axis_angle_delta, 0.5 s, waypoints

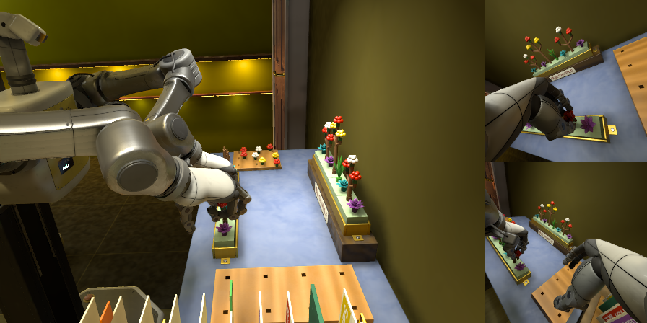R 568 -387 230, -6 33 -94, 91 40 8, 69, tips 12 9 134, 26 93 136, 7 93 135, -11 43 71. L 567 -173 132, -2 5 -100, -87 -49 -1, 19, tips 15 -32 134, 26 -68 135, 6 -67 134, -11 -46 62. Base. Camera 640 -918 586, -2 91 -42, 100 0 -5

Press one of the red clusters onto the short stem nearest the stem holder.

right position: 0.0 0.0 0.0; gripper: 6.9; thumb: 0.0 0.0 0.0; index: 0.0 0.0 0.0; middle: 0.0 0.0 0.0; ring: 0.0 0.1 -0.1
left position: 0.0 0.1 -0.5; rotation: 0.01 0.37 -0.93 0.3; gripper: 0.3; thumb: 0.2 -1.0 -0.2; index: -0.1 0.5 -0.1; middle: 0.0 0.2 0.0; ring: 0.0 0.0 0.0
base: 0.0 0.0 0.0
